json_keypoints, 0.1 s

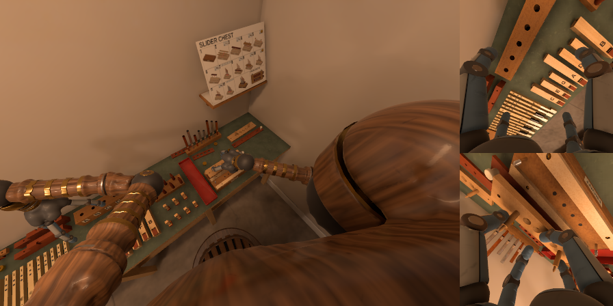R 562 -213 883, 61 12 -79, -21 98 -1, 152, tips 0 -87 180, 22 0 179, 0 85 180, -22 0 179. L 536 541 980, 0 0 -100, 0 -100 0, 195, tips 0 110 179, 110 0 179, 0 -110 179, -110 0 179. Base. Head -25 56. Camera 100 -31 1716, 50 -24 -83, -42 -91 0
{"right": {"points": [489.1, -227.9, 977.1, 579.9, -296.9, 883.5, 543.6, -129.2, 882.0], "thumb": [0.0, -86.5, 180.2], "index": [22.0, -0.3, 178.7], "middle": [0.4, 84.7, 179.9], "ring": [-22.0, -0.3, 178.6]}, "left": {"points": [536.7, 540.9, 1100.1, 536.4, 433.3, 980.1, 536.4, 648.7, 980.2], "thumb": [0.0, 109.7, 178.8], "index": [109.8, 0.0, 178.8], "middle": [0.0, -109.8, 178.8], "ring": [-109.8, 0.0, 178.8]}, "base": [0.0, 0.0, 0.000], "head": [-0.438, 0.980]}

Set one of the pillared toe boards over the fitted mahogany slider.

{"right": {"points": [488.6, -227.7, 967.5, 577.9, -289.8, 874.0, 544.8, -136.4, 872.3], "thumb": [0.0, -75.9, 181.1], "index": [21.9, -0.3, 178.7], "middle": [-0.2, 69.6, 180.3], "ring": [-21.9, -0.3, 178.7]}, "head": [-0.435, 0.980]}
